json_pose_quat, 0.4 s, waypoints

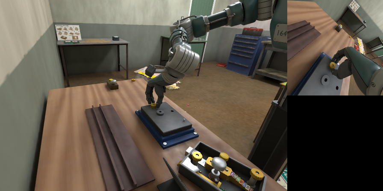R 521 -69 61, 1 0 -100, 34 -94 0, 23, tips 10 28 124, 24 66 125, 7 66 125, -10 40 61, -21 39 55. Base. Camera 668 449 361, -17 -88 -45, -98 17 4
{"arm": {"position": [0.521, -0.069, 0.061], "rotation": [0.002, 0.985, 0.172, 0.003], "gripper": 0.023, "thumb": [0.010, 0.028, 0.124], "index": [0.024, 0.066, 0.125], "middle": [0.007, 0.066, 0.125], "ring": [-0.010, 0.040, 0.061], "little": [-0.021, 0.039, 0.055]}, "base": [0.000, 0.000, 0.000]}

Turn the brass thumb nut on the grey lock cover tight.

{"arm": {"position": [0.522, -0.070, 0.066], "rotation": [0.001, 0.901, 0.434, -0.002], "gripper": 0.032, "thumb": [0.015, 0.023, 0.125], "index": [0.024, 0.070, 0.125], "middle": [0.007, 0.070, 0.125], "ring": [-0.010, 0.041, 0.065], "little": [-0.021, 0.039, 0.059]}}
